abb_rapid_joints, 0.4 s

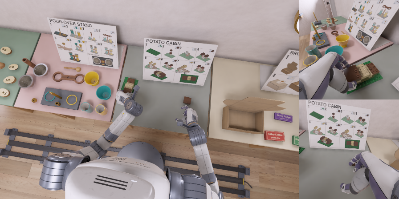R joints -20 32 -2 138 21 -66 54, 402 -217 935, 15 44 -89, 95 -32 0, 40, tips 15 9 124, 15 84 125, 6 44 74, -10 40 66, -21 39 59. L joints 6 0 -34 107 -43 -100 113, 499 125 887, 50 -8 -86, -16 -99 0, 27, tips 15 -17 124, 15 -74 125, 6 -44 63, -10 -42 57, -22 -42 51. Torso joints 783. Base. Camera 198 -68 1904, 26 4 -96, 15 -99 0
T_ROB_R: MoveAbsJ [-20.1,32.1,-1.7,137.6,21.2,-66.2,54.4], vmax, fine, tool0;
T_ROB_R: g_MoveTo 40.3;
T_ROB_R: Set_thumb [15.1,8.8,124.1];
T_ROB_R: Set_index [15.2,84.4,125.0];
T_ROB_R: Set_middle [6.4,43.8,74.2];
T_ROB_R: Set_ring [-9.6,40.1,65.7];
T_ROB_R: Set_little [-21.4,39.3,59.2];
T_ROB_L: MoveAbsJ [6.1,0.1,-34.1,106.8,-43.0,-99.6,113.2], vmax, fine, tool0;
T_ROB_L: g_MoveTo 27.0;
T_ROB_L: Set_thumb [14.8,-16.9,124.3];
T_ROB_L: Set_index [15.0,-73.9,125.3];
T_ROB_L: Set_middle [6.4,-43.8,63.2];
T_ROB_L: Set_ring [-9.8,-41.5,56.6];
T_ROB_L: Set_little [-21.9,-41.6,51.5];
Set_torso [783.2];
Set_base [0.0,0.0,0.0];

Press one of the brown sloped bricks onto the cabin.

T_ROB_R: g_MoveTo 40.4;
T_ROB_R: Set_middle [6.4,43.8,73.6];
T_ROB_R: Set_ring [-9.6,40.0,65.7];
T_ROB_R: Set_little [-21.2,39.4,59.2];
T_ROB_L: MoveAbsJ [5.7,0.2,-32.9,104.9,-43.0,-98.1,115.1], vmax, fine, tool0;
T_ROB_L: g_MoveTo 12.0;
T_ROB_L: Set_thumb [15.9,-33.8,121.4];
T_ROB_L: Set_index [16.9,-57.6,122.1];
T_ROB_L: Set_middle [6.4,-44.6,62.7];
T_ROB_L: Set_ring [-9.9,-42.3,55.9];
T_ROB_L: Set_little [-21.4,-41.5,51.5];
Set_base [0.0,-0.1,0.0];
